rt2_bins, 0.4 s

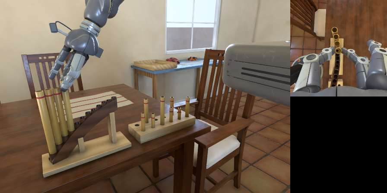R 451 503 273, -11 51 -85, 98 21 0, 13, tips 0 -21 175, 30 95 176, 0 16 178, -30 95 176. Camera -145 426 402, 90 -28 -32, -31 -95 -3

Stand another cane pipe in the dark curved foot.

0 128 128 114 128 128 128 254 128 128 128 128 128 128 128 128 128 128 128 128
